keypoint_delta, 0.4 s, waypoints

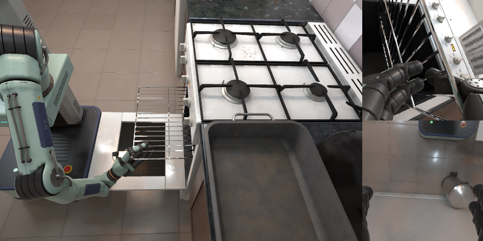R -866 361 79, 0 100 0, 100 0 4, 152, tips 0 -92 177, 15 90 178, -15 90 178. L -108 825 421, 72 -49 48, -42 -87 -26, 2, tips 0 16 176, 15 -9 178, -15 -9 177. Camera 1379, 4 82 56, 100 -5 0

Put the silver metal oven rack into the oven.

R500500500 L642502507497497498494488497t500472484i500518493m500523488
